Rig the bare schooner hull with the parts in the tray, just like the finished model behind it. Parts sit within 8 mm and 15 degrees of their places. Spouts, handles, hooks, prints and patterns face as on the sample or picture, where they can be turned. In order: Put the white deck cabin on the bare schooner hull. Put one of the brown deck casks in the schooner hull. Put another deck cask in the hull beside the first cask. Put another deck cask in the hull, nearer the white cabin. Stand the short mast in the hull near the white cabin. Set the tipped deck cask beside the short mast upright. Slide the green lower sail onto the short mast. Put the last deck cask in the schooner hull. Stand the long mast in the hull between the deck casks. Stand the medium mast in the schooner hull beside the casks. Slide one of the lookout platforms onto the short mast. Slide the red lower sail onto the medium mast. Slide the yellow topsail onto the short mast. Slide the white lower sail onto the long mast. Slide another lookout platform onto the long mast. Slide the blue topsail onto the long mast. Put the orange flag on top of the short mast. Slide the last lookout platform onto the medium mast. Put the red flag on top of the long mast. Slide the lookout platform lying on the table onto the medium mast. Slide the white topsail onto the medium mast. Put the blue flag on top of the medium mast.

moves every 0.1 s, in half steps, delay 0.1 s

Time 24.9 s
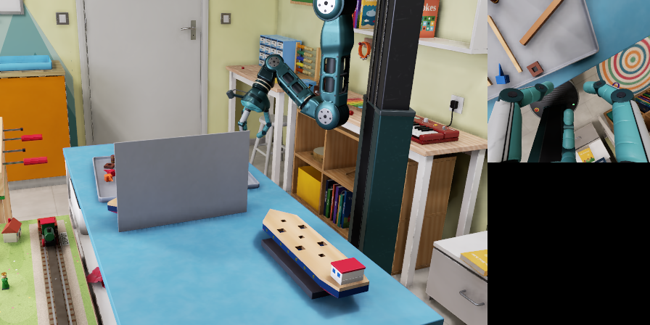C520 R508627686483598513553499585055t500464652i531518653m469518652e575601660

B505500553
B504500545
B503500535
B502500525
R500500502 B501500515
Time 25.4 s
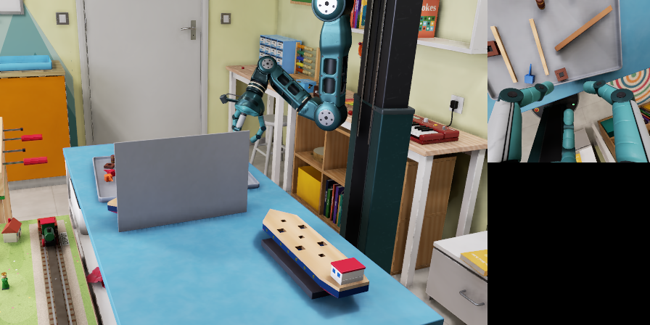C520 R504627674481598510540498591055t500464652i531518653m469518652e574601658

hold
R500500502
hold
hold
R478498504500500498500t500501500i498499499
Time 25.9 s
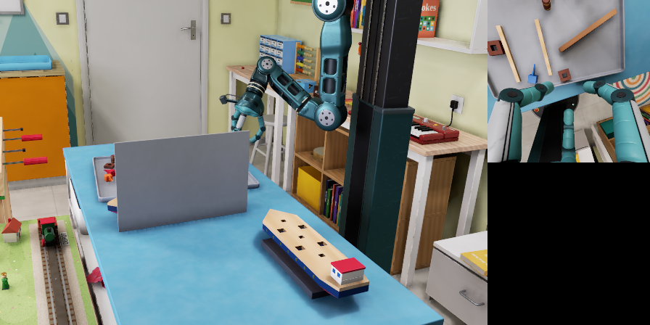C520 R503627673481598509539499592055t500464652i531518653m469518652e573601657

R455498510499498496500t500506500i494496499m505497500
R424498518497498494500t500511500i489494500m510494500
R403502526494496491500t500511500i490494500
R392502530494496491500t500510500i495497500m509495500
R390500532496496491500t500504499i495497498m505497498
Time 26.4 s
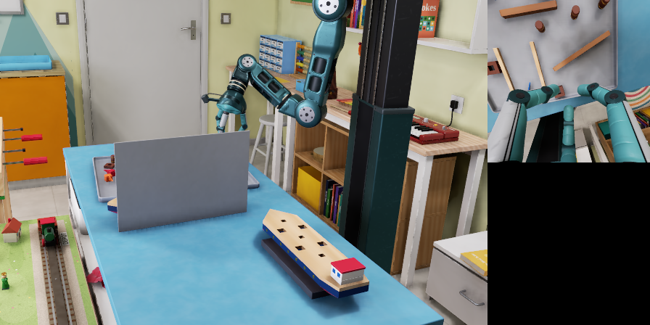C520 R487627677486599507537499593033t500475652i521512652m478513652e558601664

R398500531497496492500t500501500i498499500m501500500
R404500530497496492500t500501500i499499500m501499500
R412502528497498492500t500507498i492496497m508495497
R416502529497498494500t500501501i499500501m500500501
R425504526497498494500t500501500i498499500m501499500
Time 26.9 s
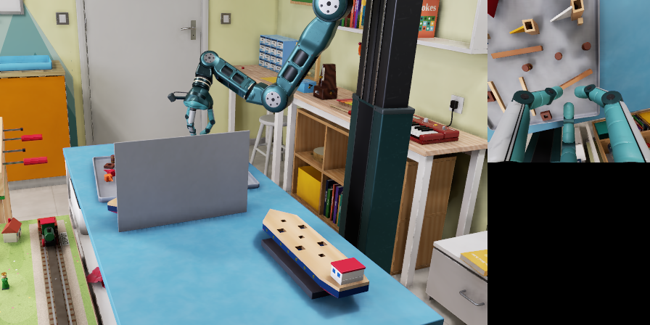C520 R462627684494600503534499594019t500482651i515509651m485509650e531592675

R431508525497498496500t500506498i492495497m508496497
R439514521497498496500t500500501i501501501m499500501
R446518518499498496500t500498501
R456524514499498496500
R464532513
